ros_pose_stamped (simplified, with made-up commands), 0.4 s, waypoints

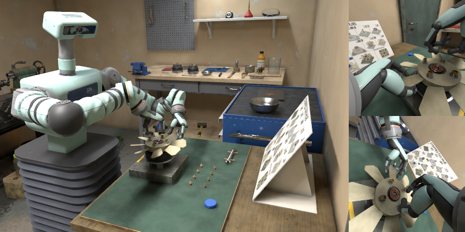R 431 -15 166, 0 0 -100, 87 50 0, 9, tips 14 24 90, 15 55 92, 5 36 62. L 463 75 120, -26 -59 -76, -92 40 0, 18, tips 13 -18 104, 12 -61 105, 5 -36 58. Base. Camera 885 -912 583, -37 87 -32, 93 37 -4
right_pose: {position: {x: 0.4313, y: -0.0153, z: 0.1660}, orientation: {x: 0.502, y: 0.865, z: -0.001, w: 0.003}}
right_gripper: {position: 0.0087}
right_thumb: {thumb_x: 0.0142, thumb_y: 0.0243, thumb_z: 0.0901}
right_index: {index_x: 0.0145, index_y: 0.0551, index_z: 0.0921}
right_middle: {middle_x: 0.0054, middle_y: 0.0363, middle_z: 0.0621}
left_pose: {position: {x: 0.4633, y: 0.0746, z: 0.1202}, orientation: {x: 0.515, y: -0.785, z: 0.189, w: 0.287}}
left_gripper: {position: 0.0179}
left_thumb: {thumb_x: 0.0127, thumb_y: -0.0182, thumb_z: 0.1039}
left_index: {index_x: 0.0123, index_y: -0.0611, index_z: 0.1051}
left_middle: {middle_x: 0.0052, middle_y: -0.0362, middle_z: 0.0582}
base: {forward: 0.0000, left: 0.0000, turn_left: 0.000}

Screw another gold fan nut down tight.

right_pose: {position: {x: 0.4322, y: 0.0044, z: 0.1711}, orientation: {x: 0.295, y: 0.956, z: 0.000, w: 0.003}}
right_gripper: {position: 0.0090}
right_thumb: {thumb_x: 0.0143, thumb_y: 0.0244, thumb_z: 0.0901}
right_index: {index_x: 0.0150, index_y: 0.0551, index_z: 0.0921}
right_middle: {middle_x: 0.0054, middle_y: 0.0367, middle_z: 0.0620}
left_pose: {position: {x: 0.4632, y: 0.0748, z: 0.1204}, orientation: {x: 0.515, y: -0.785, z: 0.189, w: 0.287}}
left_gripper: {position: 0.0033}
left_thumb: {thumb_x: 0.0130, thumb_y: -0.0205, thumb_z: 0.1037}
left_index: {index_x: 0.0127, index_y: -0.0567, index_z: 0.1044}
left_middle: {middle_x: 0.0051, middle_y: -0.0362, middle_z: 0.0589}
